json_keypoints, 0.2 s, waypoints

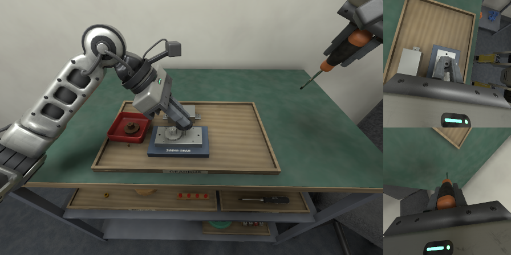R 472 -275 239, 49 -6 -87, 62 73 30, 29. L 410 39 102, 2 -60 -80, -100 -4 0, 13. Base. Head 3 46. Camera 120 4 376, 69 4 -72, 6 -100 0
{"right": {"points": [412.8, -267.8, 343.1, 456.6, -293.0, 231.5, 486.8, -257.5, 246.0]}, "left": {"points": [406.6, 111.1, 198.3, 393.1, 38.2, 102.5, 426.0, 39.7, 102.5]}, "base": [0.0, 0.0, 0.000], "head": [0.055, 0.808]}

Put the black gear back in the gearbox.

{"right": {"points": [412.6, -267.8, 343.3, 459.6, -289.3, 233.2, 483.6, -261.1, 244.8]}, "left": {"points": [406.6, 111.1, 195.0, 399.6, 38.5, 99.2, 419.5, 39.4, 99.2]}}
